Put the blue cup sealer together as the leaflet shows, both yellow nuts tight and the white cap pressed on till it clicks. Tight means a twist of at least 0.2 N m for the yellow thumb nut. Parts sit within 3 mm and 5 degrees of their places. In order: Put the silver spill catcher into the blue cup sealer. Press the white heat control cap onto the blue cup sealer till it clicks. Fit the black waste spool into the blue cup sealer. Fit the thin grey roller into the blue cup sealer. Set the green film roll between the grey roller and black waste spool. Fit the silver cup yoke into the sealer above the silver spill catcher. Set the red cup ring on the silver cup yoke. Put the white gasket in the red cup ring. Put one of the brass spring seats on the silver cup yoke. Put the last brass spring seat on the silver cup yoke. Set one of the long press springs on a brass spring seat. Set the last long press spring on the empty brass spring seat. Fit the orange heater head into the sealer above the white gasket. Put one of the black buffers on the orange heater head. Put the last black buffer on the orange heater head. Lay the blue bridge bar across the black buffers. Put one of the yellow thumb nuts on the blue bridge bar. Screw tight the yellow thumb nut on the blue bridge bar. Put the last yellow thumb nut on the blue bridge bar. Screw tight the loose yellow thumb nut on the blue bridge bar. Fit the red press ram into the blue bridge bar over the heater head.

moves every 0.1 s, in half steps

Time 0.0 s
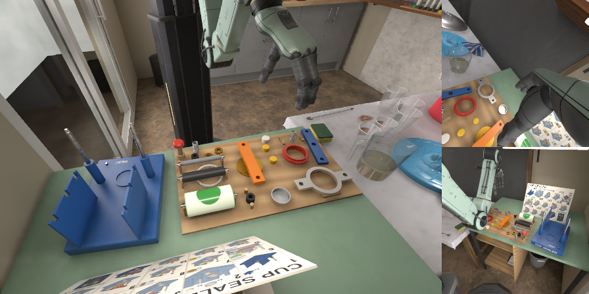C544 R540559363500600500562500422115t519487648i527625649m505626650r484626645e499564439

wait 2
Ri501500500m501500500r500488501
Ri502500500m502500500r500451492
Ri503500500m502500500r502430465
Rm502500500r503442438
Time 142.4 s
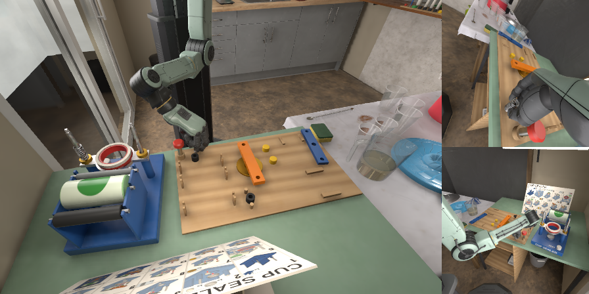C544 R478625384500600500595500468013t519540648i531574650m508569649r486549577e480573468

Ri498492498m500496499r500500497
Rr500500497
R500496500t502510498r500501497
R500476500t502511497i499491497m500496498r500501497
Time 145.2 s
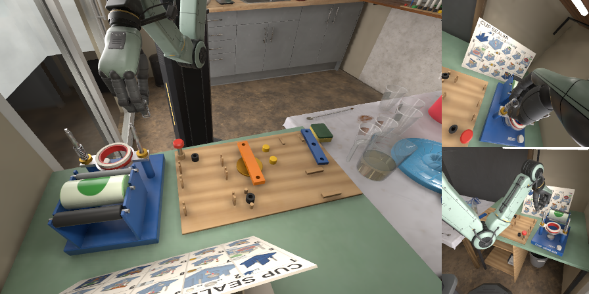C544 R451566359500600500485500401010t519541648i531574650m508566649r486551567e472568448

R461488463500532500500
R469494469500526500500
R481498479500518502500
R490500492
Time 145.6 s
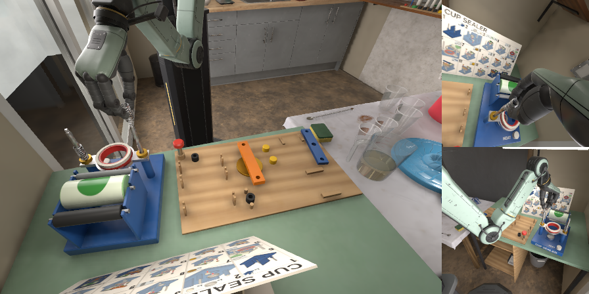C544 R445565352501600500467501405010t519541648i531574650m508566649r486551567e471565441

hold
hold
hold
hold
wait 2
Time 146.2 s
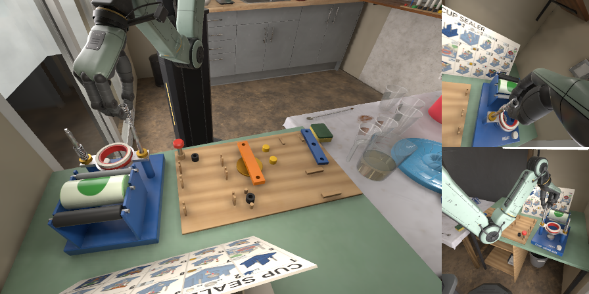C544 R444565351500600500466500406010t519541648i531574650m508566649r486551567e471565441

R500510500
R500520500
R502522500
R502520500
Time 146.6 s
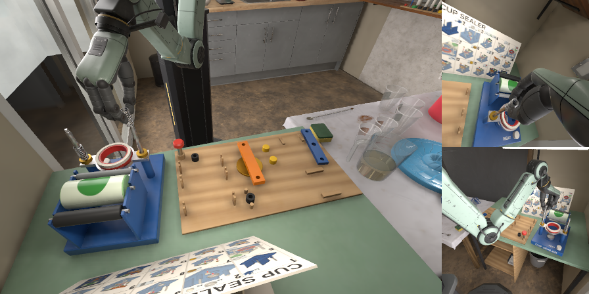C544 R444568351500600500466500406010t519541648i531574650m508566649r486551567e472566443

R500520502
R500522500
R500530500
R500542500
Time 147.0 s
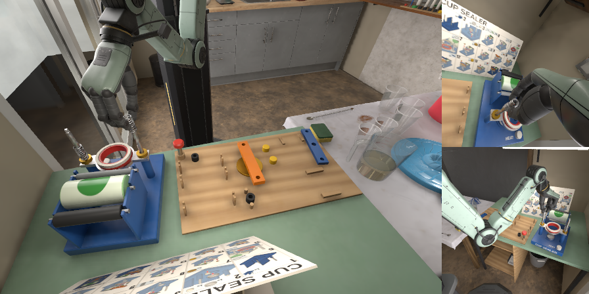C544 R444574351500600500466500406010t520541648i531574650m508566649r486551567e473568446

R500558500
R500570500498502500500
R500562500t502513496i498488496m500500501
R500546500
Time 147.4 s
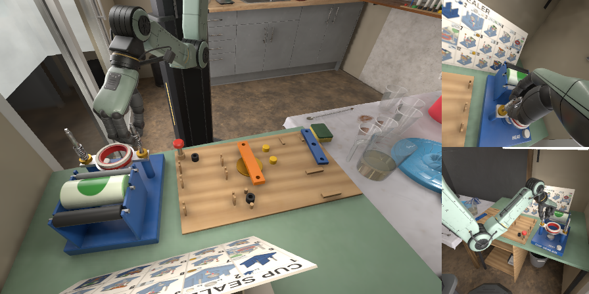C544 R444587351500600500465500406010t520540649i531574650m508566649r486551567e475570453

R500532500
R500524500
R500512500
hold
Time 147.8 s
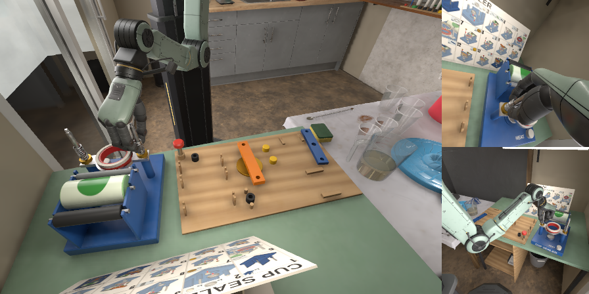C544 R444592351500600499465499406010t519540648i531573650m508566650r486551567e476571456

hold
Rt501507498i499494498
R498504500t500500501i500499500
Rt500499500i500501500m500501500
R500504500
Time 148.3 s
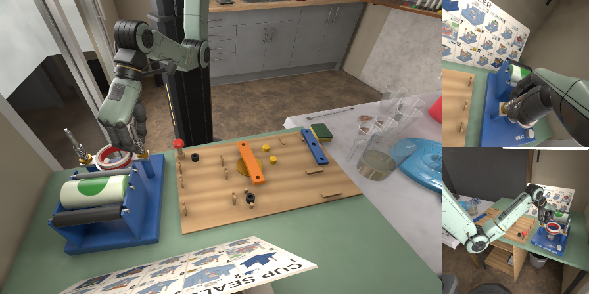C544 R444593351500600499465499406013t519538649i531575650m508567650r486551567e476571456

Rt500500499i500501500m500502500
Rt500499500i500501500m500502500
Rt500495500i500505500m500506500r500500501
Rt501494500i500506500m500510500r500498506
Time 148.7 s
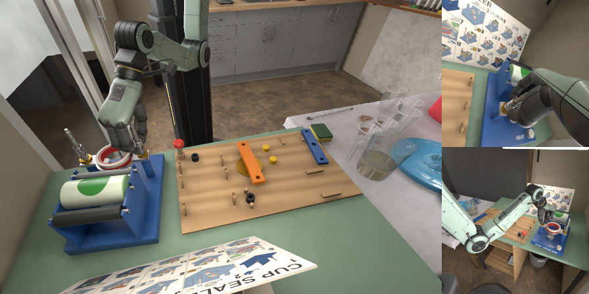C544 R444593351500600499465500406017t519537649i531577650m508570650r486551567e476571456

Rt501496500i500504500r500497509
Rt501500500i499500500r500497508
R500496500t500501500i500498500r500499506
R500474500i500498500r500500504
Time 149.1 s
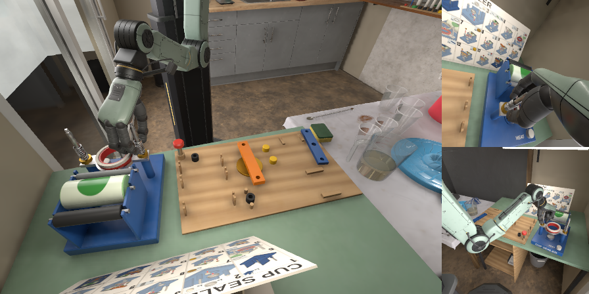C544 R444592352500600500465500406026t520534649i531579650m508578650r487548578e476571456

R500450500t500499500i500500499m500502500
R502426500500498500500t500495500i500504500m500505500
R508412502502494500500t500492500i500508500m500508500
R516422503502484500500t500491500i500509500m500508500
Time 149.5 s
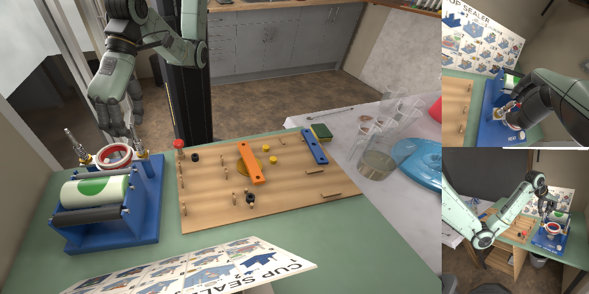C544 R445575352500600499468499405037t519528649i531584650m508585650r486548579e474569449

R526440503502470500500m500506500
R534462505500466500500
R540480507500466498500
R542502508502464498500
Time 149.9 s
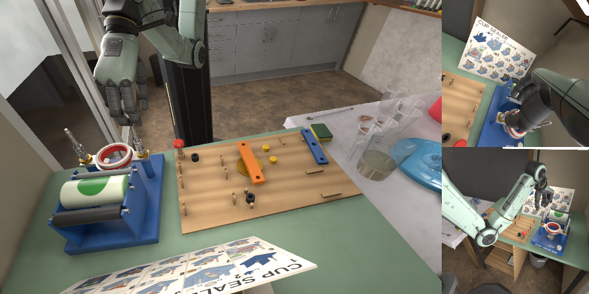C544 R452568353500600499490499401046t519524649i531589650m508589650r486548579e472567445

R542516508500464500500
R546528508500464498500
R550530508500464498500
R550532508500464500500
